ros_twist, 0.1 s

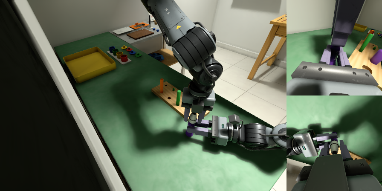R 359 16 104, 0 0 -100, 65 -76 0, 36. L 358 15 54, 57 -81 -14, -82 -58 0, 25. Base. Camera 674 212 535, -38 -64 -67, -82 56 -8

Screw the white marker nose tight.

right_twist: {linear: {x: -0.003, y: 0.002, z: -0.002}, angular: {x: -0.01, y: 0.00, z: 2.07}}
right_gripper: {position: 0.036}
left_twist: {linear: {x: 0.000, y: 0.000, z: 0.000}, angular: {x: 0.00, y: 0.00, z: 0.00}}
left_gripper: {position: 0.000}
cmd_vel: {linear: {x: 0.000, y: 0.000}, angular: {z: 0.00}}
